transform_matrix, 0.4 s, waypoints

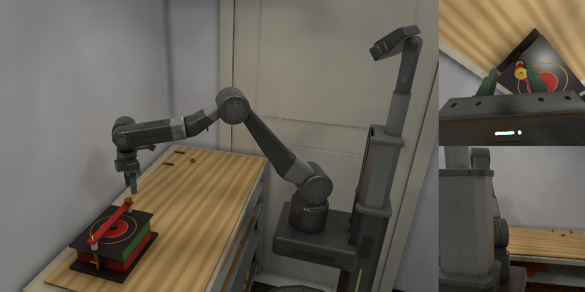R 677 237 201, 0 0 -100, -76 65 0, 53. Base. Camera 23 1191 896, 29 -86 -43, -95 -32 0
matrix: -0.653 -0.757 0.004 0.677 -0.757 0.653 0.005 0.237 -0.006 0.000 -1.000 0.201; gripper: 0.053
base: 0.000 0.000 0.000

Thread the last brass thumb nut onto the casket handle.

matrix: -0.325 -0.946 0.003 0.678 -0.946 0.325 0.001 0.091 -0.002 -0.002 -1.000 0.219; gripper: 0.044
